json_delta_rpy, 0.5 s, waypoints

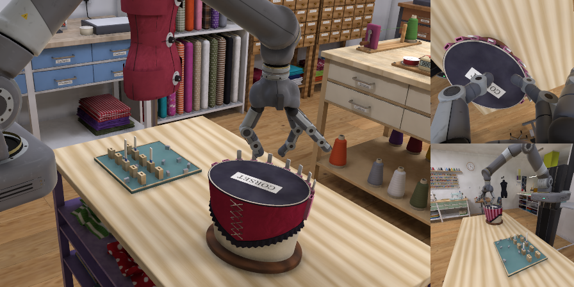R 614 -237 1029, 3 -1 -100, 80 -60 3, 33, tips 0 -29 176, 30 123 158, 0 27 178, -30 124 158. Base. Camera -201 -898 1520, 63 65 -42, 73 -68 4

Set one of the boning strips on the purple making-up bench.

{"arm": {"position": {"x": -31.0, "y": 192.1, "z": -29.1}, "rotation": {"roll": -0.5, "pitch": -0.2, "yaw": 11.7}, "thumb": {"thumb_x": 0.0, "thumb_y": -0.4, "thumb_z": -0.1}, "index": {"index_x": 0.0, "index_y": 1.2, "index_z": -1.5}, "middle": {"middle_x": 0.0, "middle_y": 0.4, "middle_z": -0.1}, "ring": {"ring_x": 0.0, "ring_y": 0.0, "ring_z": -0.1}}}
